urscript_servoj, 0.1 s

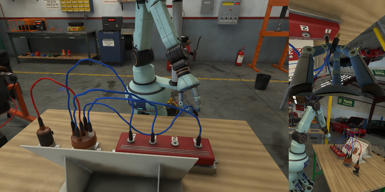R joints -58 12 128 -128 4 78, 257 449 187, 30 54 -78, -33 83 45, 7, tips 0 -23 146, 6 1 147, -4 2 146. Torso joints 271. Base. Camera 900 594 555, -76 -48 -44, -53 85 -1
servoj([-1.0151, 0.2151, 2.2286, -2.2364, 0.0756, 1.3612])
rq_move(243)
set_thumb([0.000, -0.023, 0.146])
set_index([0.006, 0.001, 0.147])
set_middle([-0.004, 0.002, 0.146])
set_torso([0.271])
set_base([0.000, 0.000, 0.0000])

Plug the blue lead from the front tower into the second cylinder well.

servoj([-0.9901, 0.2407, 2.2597, -2.3455, 0.2848, 1.2399])
rq_move(218)
set_thumb([0.000, -0.004, 0.137])
set_index([-0.023, -0.013, 0.124])
set_middle([0.022, -0.012, 0.124])
